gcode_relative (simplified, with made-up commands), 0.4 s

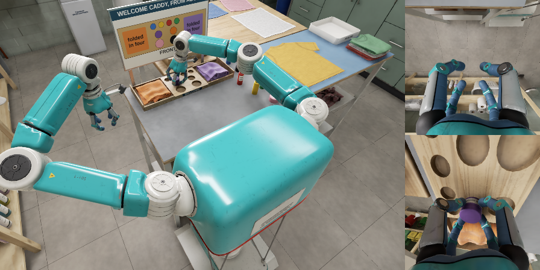R 643 -64 40, 16 15 -98, -71 71 0, 34, tips 0 -25 123, 23 0 124, 0 22 123, -25 0 123. L 420 317 158, -1 -1 -100, -72 -70 1, 40, tips 0 27 123, 27 0 123, 0 -27 123, -27 0 123. Base. Camera -200 326 747, 52 -35 -78, -53 -85 2

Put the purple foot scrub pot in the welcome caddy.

T1 G91 G1 X0.1 Y-0.8 Z15.5 A0.0 B0.0 C0.0 S49.5
T1 M100 (thumb) 0.0 -10.1 0.5
T1 M100 (index) 12.1 0.0 0.5
T1 M100 (middle) 0.0 12.9 0.4
T1 M100 (ring) -10.0 0.0 0.5
T2 G91 G1 X0.0 Y0.0 Z0.0 A0.0 B0.0 C0.0 S40.2
